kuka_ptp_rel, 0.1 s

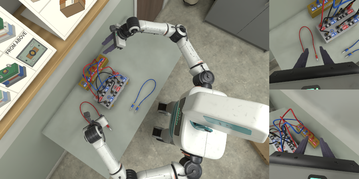R joints 96 53 -68 80 -95 72 4, 666 -306 265, 65 26 -71, 39 -92 1, 50. L joints 91 28 -67 75 -97 94 4, 603 128 170, 24 -23 -94, -66 -75 1, 50. Torso joints 324. Base. Camera 371 91 1085, 6 -22 -97, -97 -24 0

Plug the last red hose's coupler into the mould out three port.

R: PTP_REL {A1 1.30, A2 0.22, A3 0.73, A4 0.87, A5 0.78, A6 1.84, A7 0.25}
L: PTP_REL {A1 0.20, A2 -2.39, A3 -0.88, A4 -3.97, A5 -0.45, A6 0.03, A7 -1.64}
